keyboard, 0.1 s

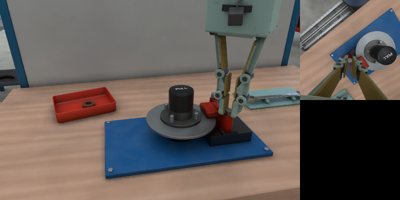R 176 263 501, 0 100 0, -82 0 57, 15. Camera 372, -1 44 90, 100 3 0

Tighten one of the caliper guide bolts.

> x15
